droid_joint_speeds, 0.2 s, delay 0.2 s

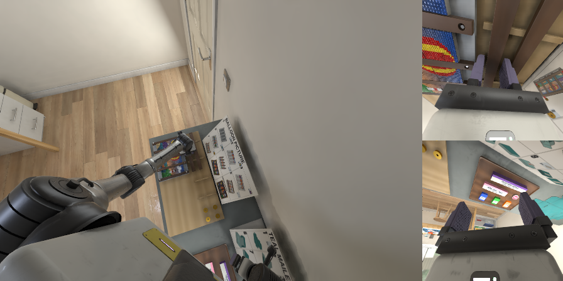R joints -48 -5 0 142 0 -105 1, 75 -210 1077, -20 7 -98, -7 -100 -6, 94. L joints 2 18 -15 70 19 -68 58, 369 312 850, 0 0 -100, 77 -64 0, 32. Torso joints 673. Base. Camera 207 31 1796, 30 20 -93, 56 -83 0

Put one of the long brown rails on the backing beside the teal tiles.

[0.00, 0.00, 0.00, 0.00, 0.00, 0.00, 0.00, 0.00, 0.00, 0.00, 0.00, 0.00, 0.00, 0.00, 0.00, 1.00, 0.000, 0.000, 0.000, 0.00]
